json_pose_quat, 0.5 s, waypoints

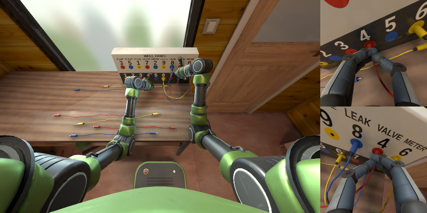R 715 -137 173, 84 0 -54, 25 -89 38, 0, tips 0 -2 143, 12 1 144, -12 11 148. L 715 86 67, 84 1 -55, -24 -89 -38, 0, tips 0 4 143, 12 -1 143, -12 -9 147. Base. Head 0 56. Camera 104 -1 638, 55 0 -83, 0 -100 0
{"right": {"position": [0.715, -0.137, 0.173], "rotation": [0.111, 0.854, 0.208, 0.464], "gripper": 0.000, "thumb": [0.000, -0.002, 0.143], "index": [0.012, 0.001, 0.144], "middle": [-0.012, 0.011, 0.148]}, "left": {"position": [0.715, 0.086, 0.067], "rotation": [0.114, -0.856, 0.203, -0.462], "gripper": 0.000, "thumb": [0.000, 0.004, 0.143], "index": [0.012, -0.001, 0.143], "middle": [-0.012, -0.009, 0.147]}, "base": [0.000, 0.000, 0.000], "head": [0.001, 0.981]}

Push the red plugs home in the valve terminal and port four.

{"right": {"position": [0.715, -0.136, 0.173], "rotation": [0.110, 0.853, 0.209, 0.466], "gripper": 0.031, "thumb": [0.000, -0.027, 0.146], "index": [0.012, 0.023, 0.147], "middle": [-0.012, 0.024, 0.147]}, "left": {"position": [0.717, 0.086, 0.067], "rotation": [0.113, -0.855, 0.204, -0.464], "gripper": 0.032, "thumb": [0.000, 0.027, 0.146], "index": [0.012, -0.023, 0.147], "middle": [-0.012, -0.024, 0.147]}}
